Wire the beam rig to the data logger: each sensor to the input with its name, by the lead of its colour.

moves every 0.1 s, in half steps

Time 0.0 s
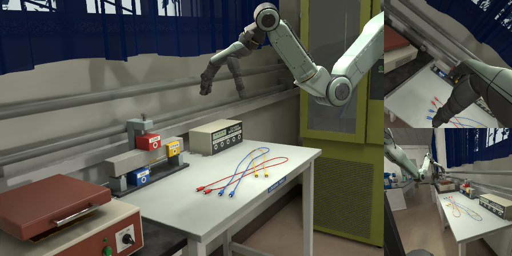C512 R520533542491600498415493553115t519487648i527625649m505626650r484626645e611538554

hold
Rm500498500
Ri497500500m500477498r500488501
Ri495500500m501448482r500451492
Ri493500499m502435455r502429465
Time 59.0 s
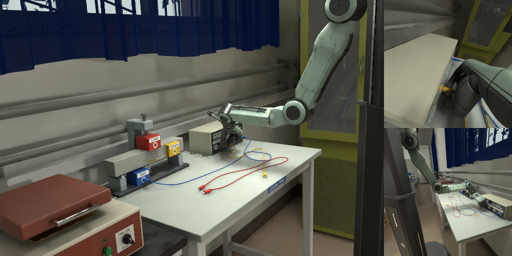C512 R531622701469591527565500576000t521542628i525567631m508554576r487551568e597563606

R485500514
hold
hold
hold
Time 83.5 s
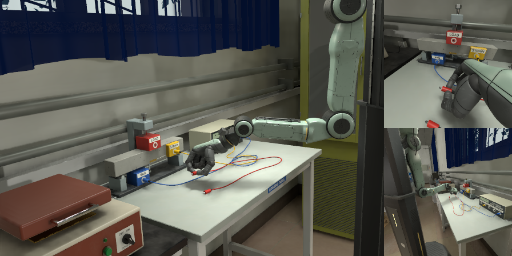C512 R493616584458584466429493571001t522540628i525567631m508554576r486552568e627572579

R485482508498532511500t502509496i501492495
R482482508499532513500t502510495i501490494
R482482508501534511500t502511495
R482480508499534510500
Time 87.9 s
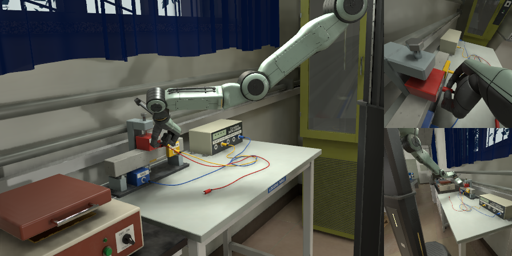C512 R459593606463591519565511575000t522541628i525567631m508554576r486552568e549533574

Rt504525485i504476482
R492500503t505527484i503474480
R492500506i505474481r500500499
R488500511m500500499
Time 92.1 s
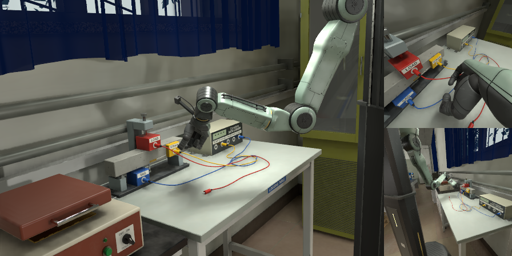C512 R483593590447585502533519592014t522533629i523580631m508552589r487548579e589564572

R561548471499468507500
R559550472501466501500
R558550474504466498500
R552548474508468497500
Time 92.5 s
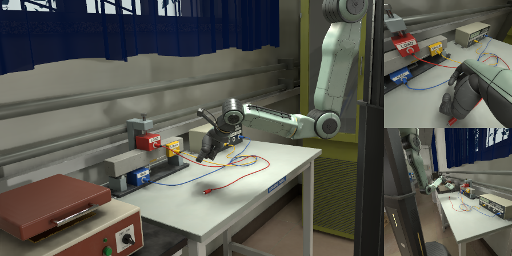C512 R498605583447584488505517598014t522533629i523580631m508552589r487548579e611571575

R551548473514470493500
R549546474515470492500
R548544476515472492500
R547540474515474495500
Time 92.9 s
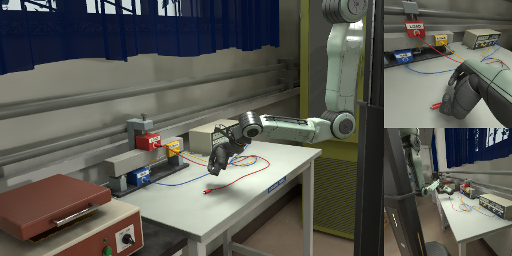C512 R510615577455588487483506598014t522533629i523580631m508552589r487549579e625572578

R544536477514478496500
R533526484508484497500
R521516489504490498500
R511508494501494499500
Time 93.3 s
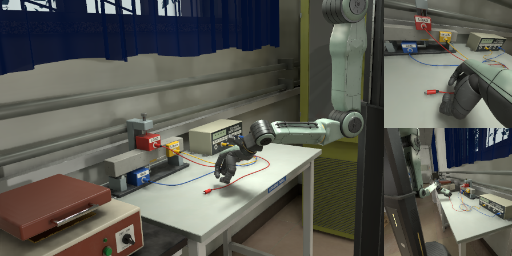C512 R516620574458590488473500596014t522533629i523580631m508552589r487549579e633572580

hold
hold
hold
hold
R487502497500498500500t500501500i500499500
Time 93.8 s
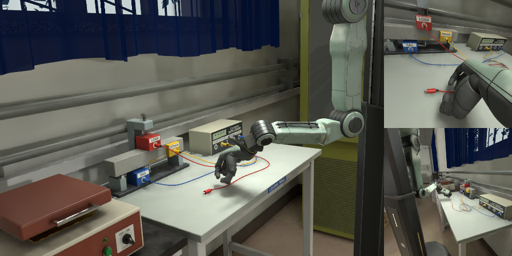C512 R516620573458590488472500596014t522533629i523580631m508552589r487548579e634572580

R474504493500496500500
R458514490500494500500
R448526486500492500500
R457534489
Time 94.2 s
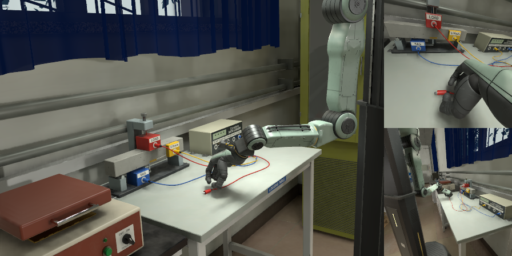C512 R506624571459590486467500594013t522534629i523579631m508552589r487548579e627572578

R476536494499498501500t500501500i500498500
R490528496t500504500i501495500
R499518499
R500510500i501495500
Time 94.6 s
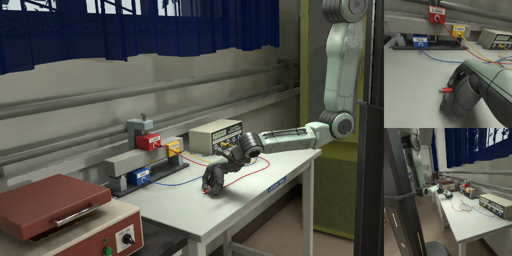C512 R504630570459590485467500594007t522537629i524575631m508552589r487548579e623572577

Rt500502500i500495500
Ri500495500
Rt500502500i501495500
Rt500503500i501495500
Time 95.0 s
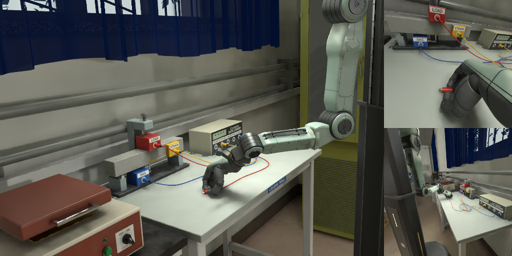C512 R504630570458590485467500594003t523539628i525570631m508552589r487548579e623572577

Rt500500499i500499499
Rt500504498i500496497m500500498r500500498
Rt500508496i501492495m500500496r500500496
R500496500t500506498i501494497
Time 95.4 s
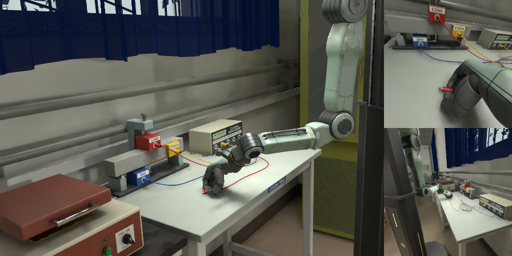C512 R504630570459590485467500594001t523540628i525568629m508552587r487549578e623572577

R500486500t500504499i501496499m500500496r500500496
R500474500m500500496r500500497
R500464500m500500496r500500497
R500466500t500505498i500496499m500500496r500501497
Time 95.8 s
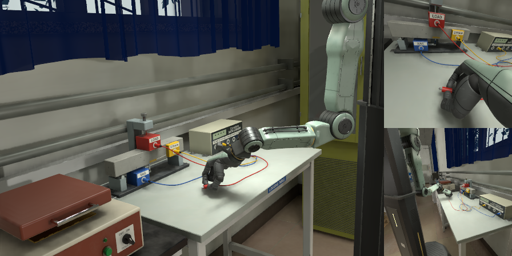C512 R504625570459590485467500594001t523540628i525567630m508552582r487549573e624572577

R500474500
R500484500t500506498i500495498m500500496r500501497
hold
Ri501495498m500501497r500501497
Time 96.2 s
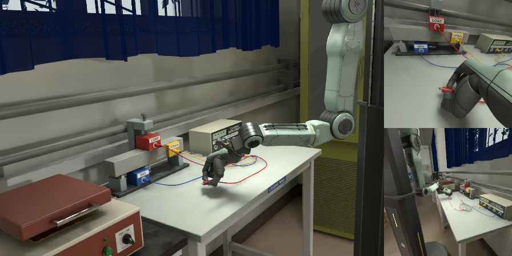C512 R504621570459590485467500594001t522540629i525567631m508552577r487550569e624572577

hold
R500500503
R504498511500502500500m500501499r500501499
R507494525500506500500
R517488547499512499500
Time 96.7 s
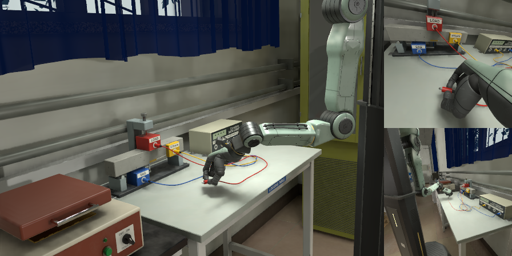C512 R505621573458590486469500595002t522540629i525567631m508554576r487551567e625572577

R527484569497518497500
R536480583497522497500
R541476590497522497500t501506497
R541476592497522497500t501508497i501493497
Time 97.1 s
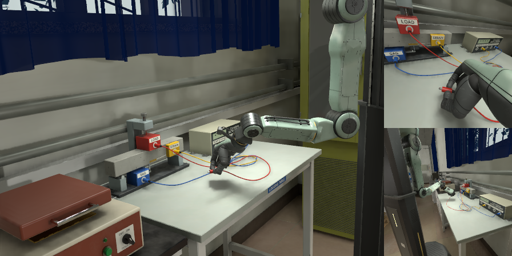C512 R511617588458590489481503598002t522540629i525567631m508554576r487551567e631572579

R543478594497524497500t501509496
R544480592497524497500t501510496i502492496
R546480594497522497500t501511495i502490495
R546482594499522499500i502489494
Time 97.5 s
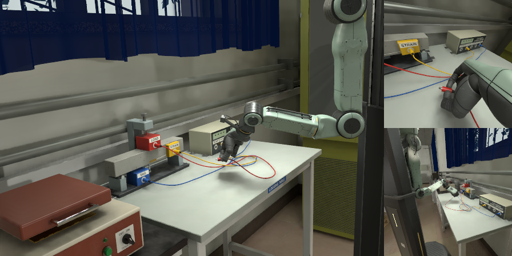C512 R521612609458591493498507600001t523541629i525567631m508554576r487551567e635572578

R546486594499522499500t501511494
R546490594497522497500
R544492595497522497500
R544498595499522499500
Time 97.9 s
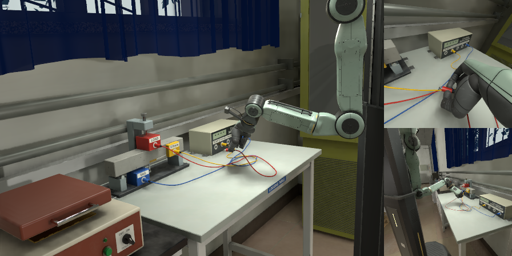C512 R531609630458591496515511598001t523541629i525567631m508554576r487551567e635572577

R543502597499524499500
R540504597497522500500
R539508598497522500500
R539512598499522499500
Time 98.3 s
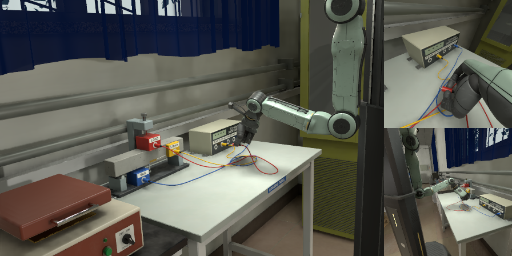C512 R542610655458591501532515593001t523541629i525567631m508554576r487551567e631572578

R536516598499522499500
R532518600499520499500
R526520600499520499500
R520524601497522500500
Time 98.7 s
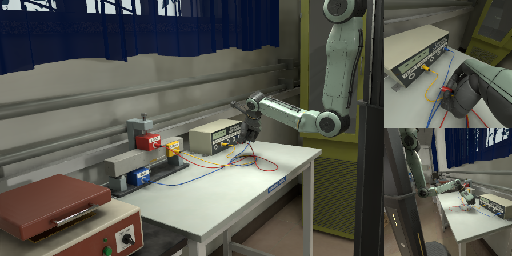C512 R549614677458591504546517587001t523541629i525567631m508554576r487551567e623572585

R515526601497522500500
R503524599497520500500
R492524594499518499500
R482518575499516499500
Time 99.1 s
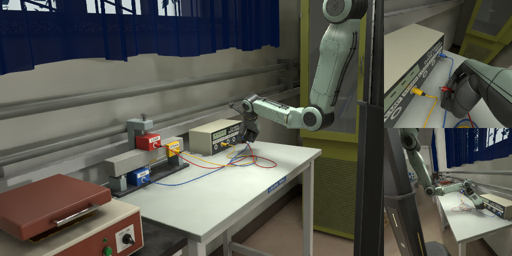C512 R551620699459591508559520578001t523541629i525567631m508554576r487551567e613569600

R476512554500512500500
R477508535500508500500
R479504521500506500500
Rt501510495i502492496
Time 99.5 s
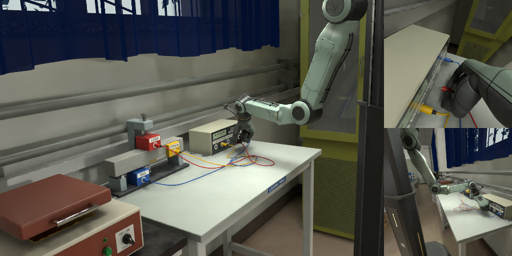C512 R547622707459591509564521574001t523541629i525567631m508554576r487551567e606565609

R496500502t501509496
Rt501505497i501496498
Rt500505497
hold
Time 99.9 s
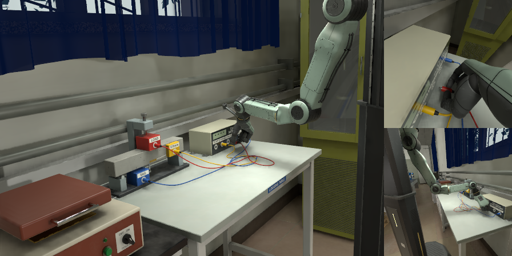C512 R545622708459591510564521574001t523540629i525567631m508554576r487551567e605565609

hold
R496500504497498497500
R492500509495498493500
R488500513495498493500
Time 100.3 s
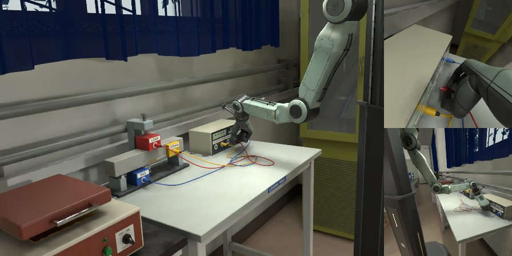C512 R545622709461592508564521574001t523540629i525567631m508554576r487551567e603563611

R485500514496498496500
R488498511
R490500505
R492500503
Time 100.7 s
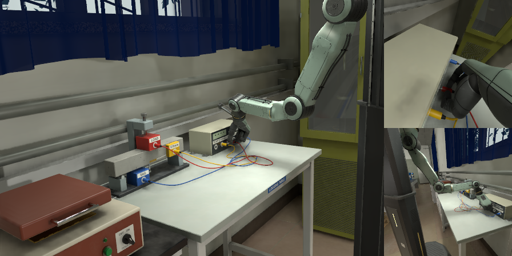C512 R542622711463593506564521574001t523540628i525567631m508554576r487551567e600561615

R490500502t501506498i501495498
Rt502507497i501494497
Rt502508497i501493497
Rt502509496i501492496
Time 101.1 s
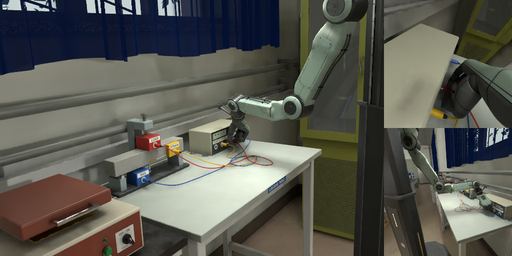C512 R541622711463593506564521574001t522541628i525567631m508554576r487551567e600561615

Rt502510495i501491495
Rt503514493i502487493m500500501
Rt504522488i504480488r500500501
Rt505526484i506477484
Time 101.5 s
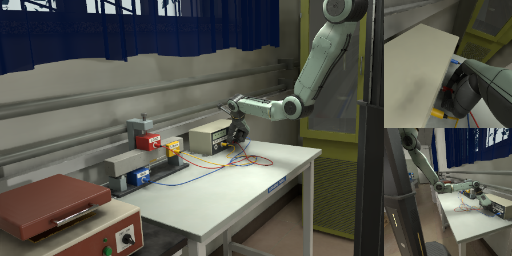C512 R541622711463593506564521574000t522541628i525567630m508554576r487551567e600561615

R495498506t505527484i506476484
R491498508
R488498511m500500499r500500499
R485498514i506475483
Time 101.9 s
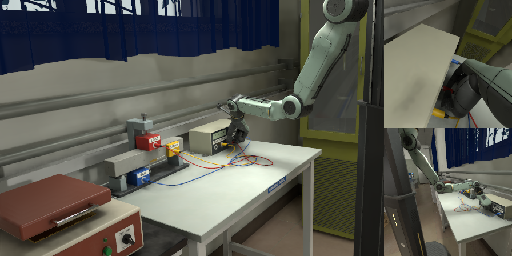C512 R541622711463593506564521574000t522542628i525567631m508554576r486551568e599560616

R484498515
R485500514
R487500512
hold
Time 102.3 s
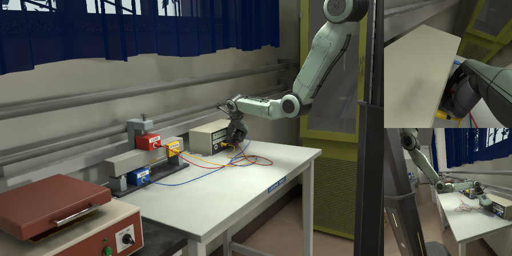C512 R540622712463593506564521574000t522542629i525566631m508554576r487551567e598559617

hold
R493500505
R500500500t503521489i504480487
R500500500t501507496i502492496
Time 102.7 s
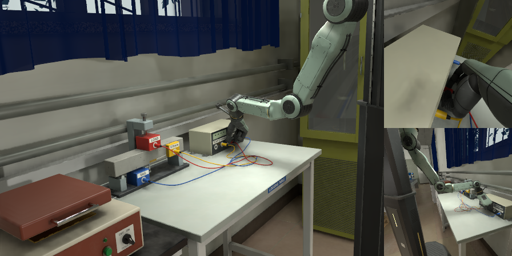C512 R540622712463593506564521574000t522542629i525566631m508554576r487551567e599560616

R499500501t499500500i500499500
Rt499499500i499501500
hold
R500502497t500499499i500501499
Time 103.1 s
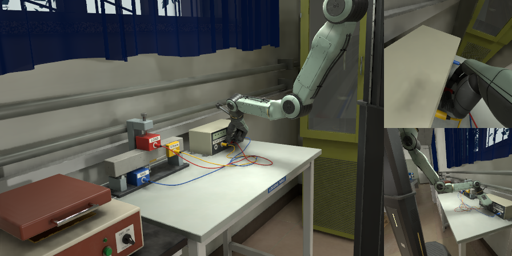C512 R540622712463593506564521574002t521540629i524568632m508554576r487551567e598560617

R505500494t501497499i500503499
R513494488501500499500t501493501i499508499m500499504r500499503
R524484481503500497500t500498500i499505499m500499506r500498506
R539470468505500494500t500497500i499505500m500499508r500499506
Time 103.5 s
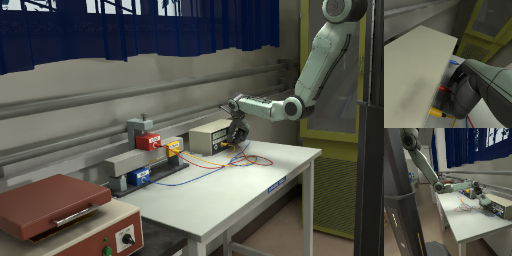C512 R543620710464593507564519574010t522535629i524574631m508553579r487550570e601562613

R555460455507500493500t500496500i499505500m500500507r500499507
R566456446509500492500t500492500i499507500m499500507r500499506
R569454443511500491500t500490501i499509500r500499505
R565456445511500491500t499489503i499510500m500500503r500499503
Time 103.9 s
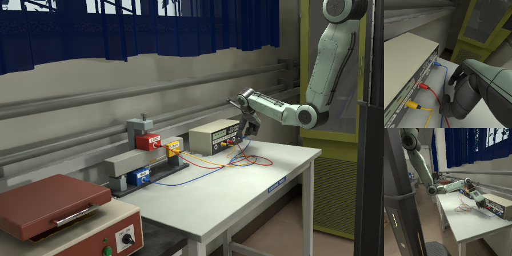C512 R555612700469594512565512575017t522530629i523580631m508553587r487549577e612568600

R558462452511500491500t496489509i498511504m500500502
R538476469509500490500i498509506
R517488483507500493500t498497504
R505496494504500496500
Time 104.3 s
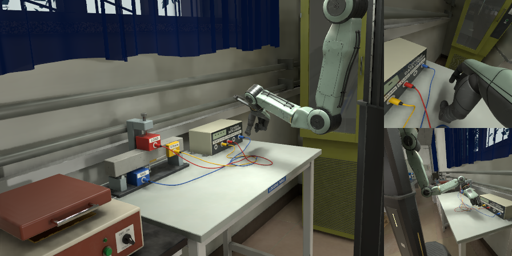C512 R566604692475595520565501576036t518518637i521594636m508553589r487548579e618571591

Rt501501498
hold
Rt501500499
hold
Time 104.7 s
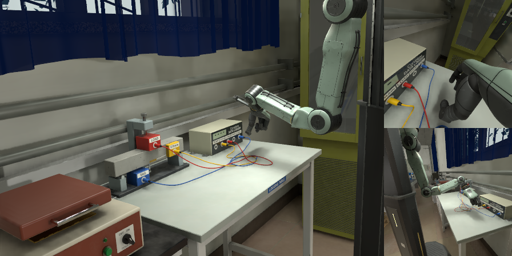C512 R566605692476595521565500576035t520519635i520594637m508553589r487548579e618571591

Rt501500500
hold
hold
hold
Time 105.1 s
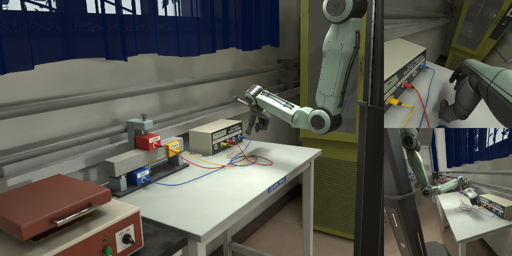C512 R566605692476595521565500576035t520519635i520594637m508553589r487548579e618571591

hold
hold
hold
hold
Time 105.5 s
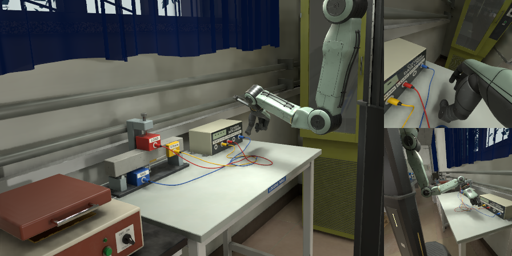C512 R566605692476595521565500576035t521519635i520594637m508553589r487548579e618571591

done
